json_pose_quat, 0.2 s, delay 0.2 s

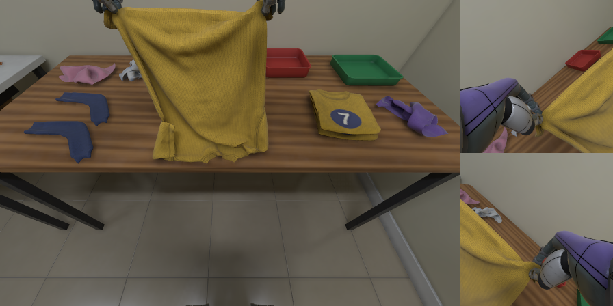R 608 -72 342, 16 3 -99, 96 21 16, 0, tips 19 47 122, 22 61 127, 4 48 122, -13 49 122. L 607 225 343, 16 -4 -99, -97 19 -16, 0, tips 20 -50 120, 21 -62 127, 4 -49 123, -13 -49 122. Base. Head 0 52. Camera 186 0 436, 62 0 -78, 0 -100 0
{"right": {"position": [0.608, -0.072, 0.342], "rotation": [0.051, 0.626, 0.776, 0.061], "gripper": 0.000, "thumb": [0.019, 0.047, 0.122], "index": [0.022, 0.061, 0.127], "middle": [0.004, 0.048, 0.122], "ring": [-0.013, 0.049, 0.122]}, "left": {"position": [0.607, 0.225, 0.343], "rotation": [0.050, -0.632, 0.771, -0.064], "gripper": 0.000, "thumb": [0.020, -0.050, 0.120], "index": [0.021, -0.062, 0.127], "middle": [0.004, -0.049, 0.123], "ring": [-0.013, -0.049, 0.122]}, "base": [0.000, 0.000, 0.000], "head": [-0.001, 0.902]}

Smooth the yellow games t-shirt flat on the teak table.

{"right": {"position": [0.669, -0.065, 0.292], "rotation": [0.041, 0.638, 0.768, 0.052], "thumb": [0.022, 0.080, 0.100], "index": [0.019, 0.030, 0.112], "middle": [0.005, 0.043, 0.119]}, "left": {"position": [0.668, 0.231, 0.292], "rotation": [0.041, -0.644, 0.762, -0.051], "thumb": [0.021, -0.079, 0.101], "index": [0.019, -0.030, 0.112], "middle": [0.005, -0.041, 0.119]}, "head": [-0.002, 0.902]}
